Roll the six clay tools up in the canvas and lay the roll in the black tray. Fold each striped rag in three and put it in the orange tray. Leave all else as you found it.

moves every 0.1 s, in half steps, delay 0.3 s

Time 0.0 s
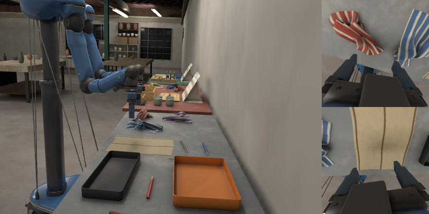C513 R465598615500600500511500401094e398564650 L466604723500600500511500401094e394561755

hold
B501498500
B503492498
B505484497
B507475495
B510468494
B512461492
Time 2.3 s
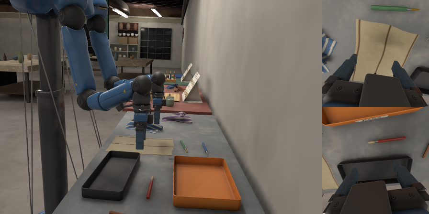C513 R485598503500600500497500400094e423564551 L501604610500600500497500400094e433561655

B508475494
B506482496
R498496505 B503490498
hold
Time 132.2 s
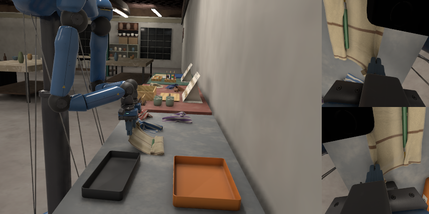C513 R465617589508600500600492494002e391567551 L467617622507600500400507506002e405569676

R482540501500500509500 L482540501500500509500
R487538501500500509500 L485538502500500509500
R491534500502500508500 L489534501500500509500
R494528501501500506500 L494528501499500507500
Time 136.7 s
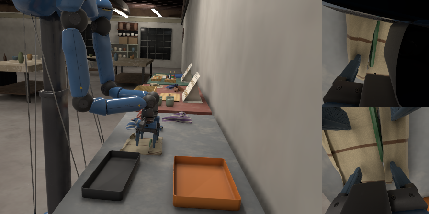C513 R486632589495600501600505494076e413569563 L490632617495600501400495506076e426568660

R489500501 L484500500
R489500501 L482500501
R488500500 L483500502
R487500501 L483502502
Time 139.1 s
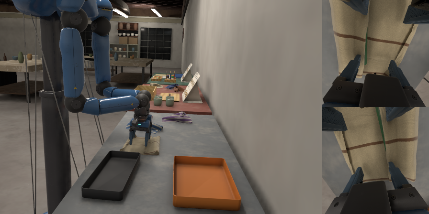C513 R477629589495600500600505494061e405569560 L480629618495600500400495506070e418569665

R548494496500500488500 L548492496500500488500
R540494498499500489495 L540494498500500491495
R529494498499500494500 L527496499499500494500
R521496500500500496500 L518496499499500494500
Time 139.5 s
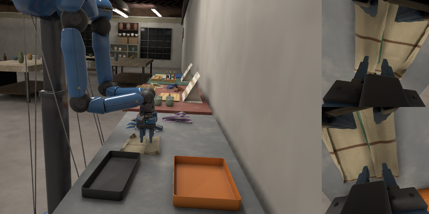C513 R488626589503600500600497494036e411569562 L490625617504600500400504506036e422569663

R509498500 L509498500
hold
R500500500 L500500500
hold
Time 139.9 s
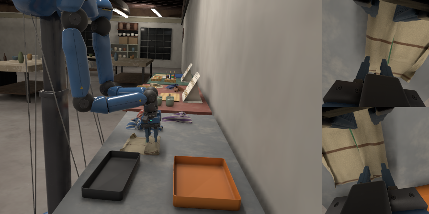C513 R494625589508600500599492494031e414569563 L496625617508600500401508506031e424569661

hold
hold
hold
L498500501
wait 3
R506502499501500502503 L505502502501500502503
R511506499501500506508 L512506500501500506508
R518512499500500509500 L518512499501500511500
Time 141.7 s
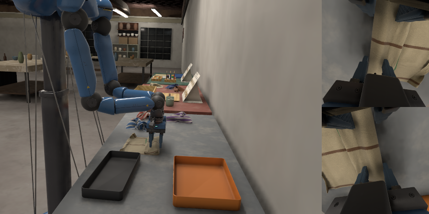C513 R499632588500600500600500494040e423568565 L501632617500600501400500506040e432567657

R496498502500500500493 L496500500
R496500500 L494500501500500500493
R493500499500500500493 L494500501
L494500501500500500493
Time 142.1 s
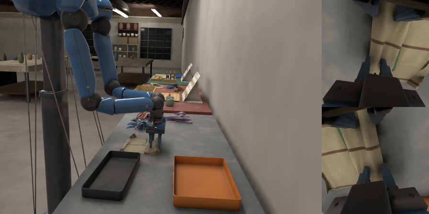C513 R498633588500600500600500494027e422568565 L500633617500600501400500506028e432567657

R496500500500500500495 L496500500
hold
hold
R500500500500500500494 L500500500500500500494
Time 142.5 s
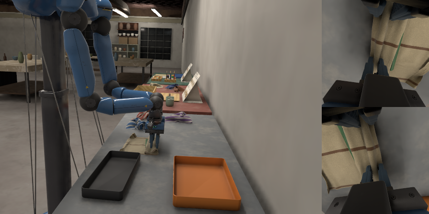C513 R497633588500600500600500494015e421568565 L499633617500600501400500506015e431567658

hold
R500500500500500500494
R500500500500500500504
L500500500500500500496
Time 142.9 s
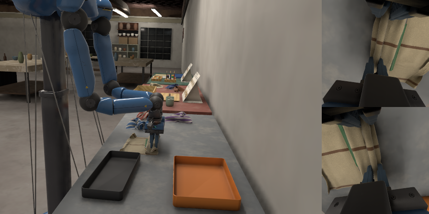C513 R497633588500600500600500494014e421568565 L499633617500600501400500506012e431567658

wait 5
R498494501 L498494501
R498484501 L497486499
R496474500 L496476500
R496468500 L494468501
R491468500 L491466500
R489468501 L489468501
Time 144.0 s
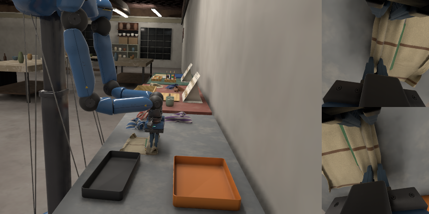C513 R497632588500600500600500494014e421568565 L499632617500600501400500506012e430567658

R489474501 L488474500
R489480501 L488480500
R491484500 L491484500
R494488501 L494488501
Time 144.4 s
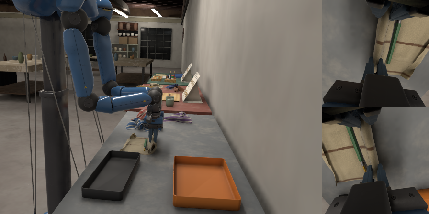C513 R495624588500600500600500494014e419569564 L497624617500600501400500506012e429568659

L496494500
hold
hold
hold
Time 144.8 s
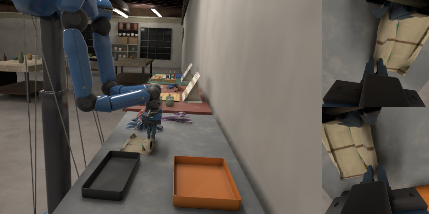C513 R493620589500600500600500494014e418569564 L495620617500600501400500506012e427568659

hold
hold
R496500500 L496500500
R489502501 L489502501
R482506501 L482506501
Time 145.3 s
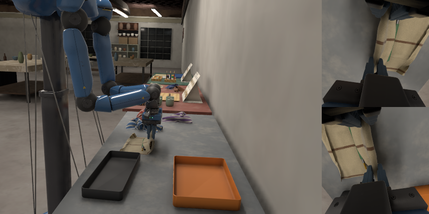C513 R493620589500600500600500495014e418569564 L495620617500600501400500506012e427568659

R478508501 L478508501
R479514500 L478514501
R485520502 L485520502
R492522502 L492524502
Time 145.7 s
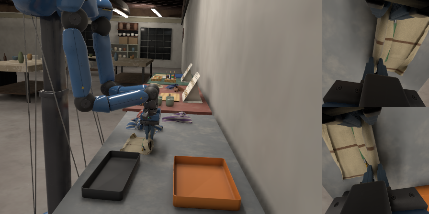C513 R491621589500600500600500494014e416569563 L493621617500600501400500506012e426568660

R500522500 L500522500
R506520499 L504518500
R509516500 L506516499
R506510499 L506512499
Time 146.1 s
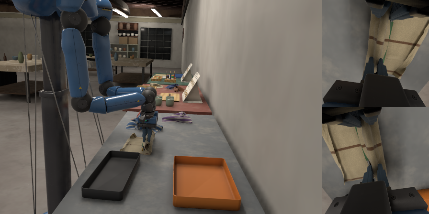C513 R488626589500600500600500494014e412569562 L489626617500600501400500506012e423569662

R504506500500502500512 L504506500500500500515
hold
R500500500 L500502500
hold
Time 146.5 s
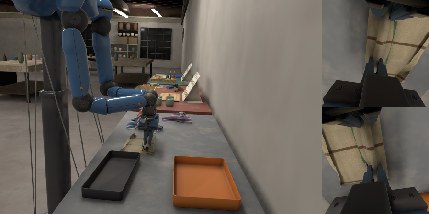C513 R489629589500600500600500494014e413569563 L491629617500600501400500506012e424569661

hold
hold
L500498500
R500498500 L500496500
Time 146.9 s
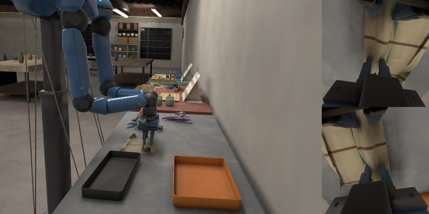C513 R489629589500600500600500494026e414569563 L491629617500600501400500506027e424569661

R500494500 L500494500
R500486500 L500486500
R497476499 L497476499
R489468501 L489466501
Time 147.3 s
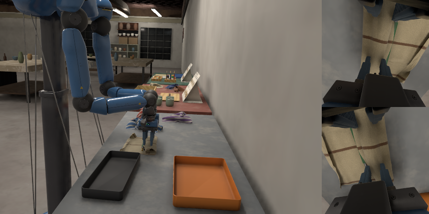C513 R489629589500600500600500494026e414569563 L491629617500600501400500506027e424569661

R479464500500500500503 L480464504
R463480500 L464480506
R450498500 L450500509500500500503
R443510500 L444510510
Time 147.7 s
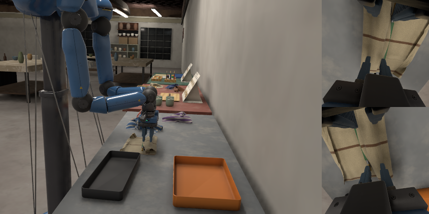C513 R488623589500600500600500494026e413569562 L489623617500600501400500506027e423569662

R443512500500500500504 L443512509500500500504
R447512499 L448512508
R452512499 L450512509
R457512501 L458510507
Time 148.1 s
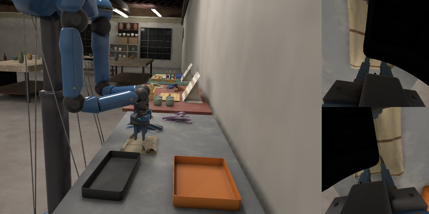C513 R477623589500600500600500494030e404569559 L478623619500600501400500506031e416569666

R463508500 L466508505
R474506498 L475506505
R484504500 L481506503
R491502500 L491502500
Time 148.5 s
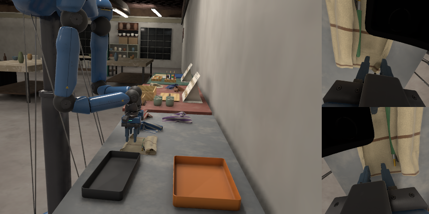C513 R466625589500600500600500494030e395568555 L468625621500600501400500506031e408569673

hold
hold
hold
R498508501 L500508500
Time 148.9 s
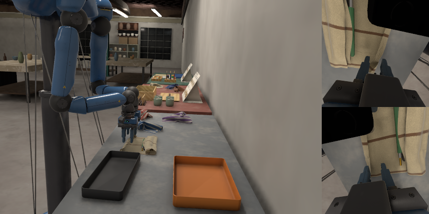C513 R463626589500600500600500494030e392568553 L465626621500600501400500506031e406569675

R496516500 L500516500
R494524501 L501524502
R494530501 L503530501
R493528499 L503528501
R493524499 L502524499
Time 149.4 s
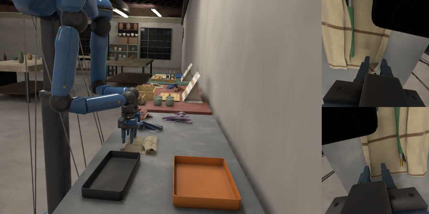C513 R463628589500600500600500494030e392568552 L465628621500600501400500506031e406569675

R496518500 L500518500
R500514500 L500514500
hold
R500502500500500500497 L500502500500500500497
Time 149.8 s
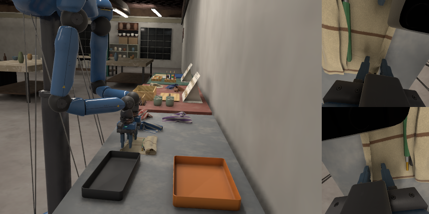C513 R461634589500600500600500494030e391568552 L466634622500600501400500506031e406569675

R502502499 L503502501500500500496
R504502500500500500490 L503502501500500500490
L504502500500500500496
R504502500 L504502500500500500497
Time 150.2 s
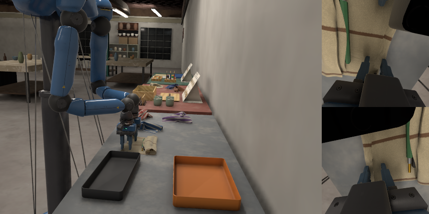C513 R461636589500600500600500494030e391568552 L465636621500600501400500506031e407569675

R504502500 L504502500
R504502500500500500494 L504502500499500498493
R506502499 L504502500
R506502499501500497497 L504502500500500500497
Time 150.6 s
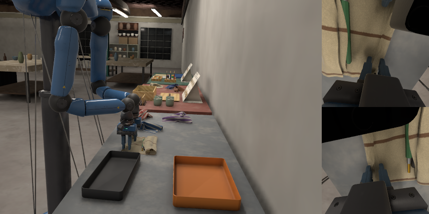C513 R462636589499600500600501494020e392568552 L466636621500600501400500506021e407569674

R504502500 L507502501
R504502500500500500494 L507502501500500500494
R507502501500500500494 L507502501500500500494
R509502500 L507502501
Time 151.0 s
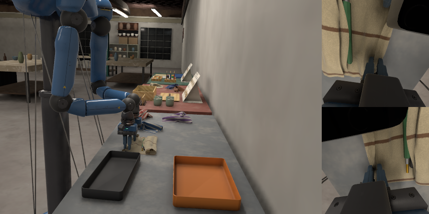C513 R463636589500600500600500494012e392568553 L467636621500600500400500506012e407569674

R506502499
hold
hold
R504496500 L503496501
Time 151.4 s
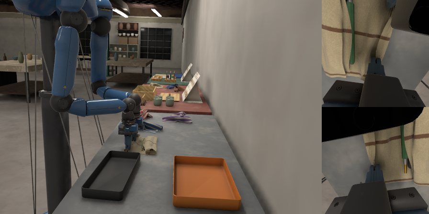C513 R464636589500600501600500494003e393568553 L468636621500600500400500506002e408569673

R511488499 L506488499499500498500
R515478498499500498500 L509478500
R518472499500500496500 L510472501501500497500
R520468498500500496500 L513468499500500496500
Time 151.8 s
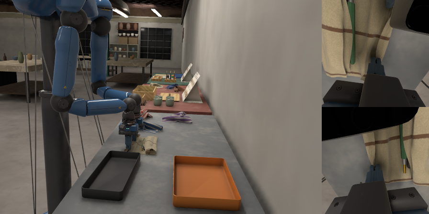C513 R464636589500600500600500494002e393568553 L468635621500600500400500506002e408569673

R524466498500500496500 L515468498500500496500
R524468498500500496500 L520468498500500496500
R526468497499500494500 L523468496501500493500
R526470497499500494500 L526470497501500493500
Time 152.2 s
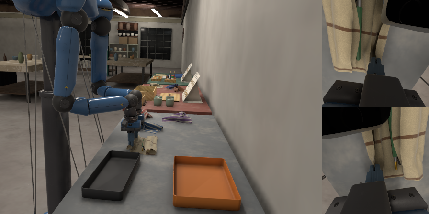C513 R468630588503600500600497494002e394568554 L471630621502600500400502506002e408569673

R527470499499500494500 L524470498499500494500
R525470500499500494500 L525470500499500494500
R525468500499500494500 L527468499501500493500
R527468499499500494500 L526468497501500493500
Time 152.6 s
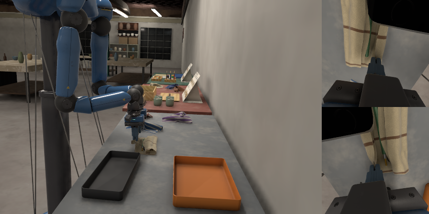C513 R474623588507600500600493494002e397569556 L476623621507600500400507506002e410569671

R526470497499500494500 L526470497499500494500
R526470497501500493500 L527470499499500494500
R527468499501500493500 L525468500501500493500
R524468498499500494500 L524470498501500493500
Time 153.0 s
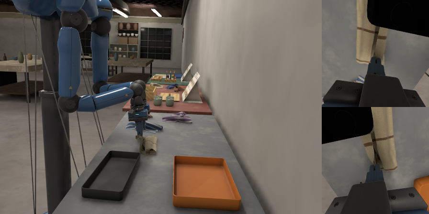C513 R480616588512599499599488494002e400569557 L482616620512599500401512506002e412569669

R522472499499500494500 L521472497500500496500
R520476498499500494500 L520476498500500496500
R515480498500500496500 L518480499500500496500
R511484499 L512484500500500496500
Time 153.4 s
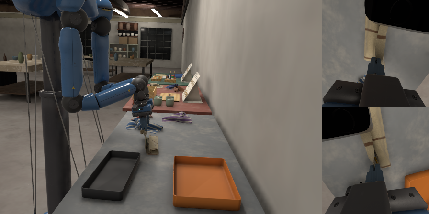C513 R486609587517599499598483494002e403569559 L487609620517598499402517506002e415569667

R509490500499500498500 L507488501
R504494500
hold
hold
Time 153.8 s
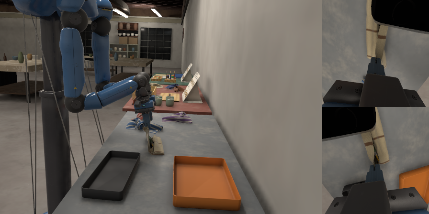C513 R489604587520598499598480494002e406569560 L491604620520598499402520506002e417569666

hold
hold
hold
hold
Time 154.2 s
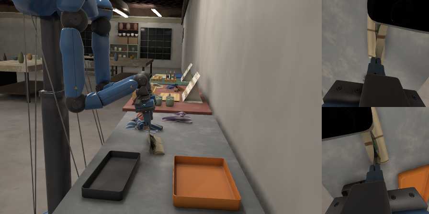C513 R490604587521598499598479494002e406569560 L491604620521598499402521506002e417569666

hold
hold
hold
hold
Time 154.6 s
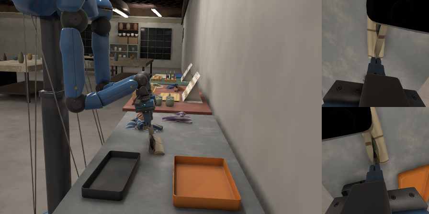C513 R490604587521598499598479494002e406569560 L491604620521598499402521506002e417569666

hold
hold
hold
hold
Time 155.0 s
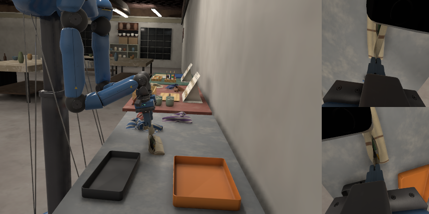C513 R490604587521598499598479494002e406569560 L491604620521598499402521506002e417569666

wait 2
R500498500502500499500 L502494499
R503496501501500497500 L504490498501500497500
R504492500 L504484500500500496500
R504490500500500496500 L504480500
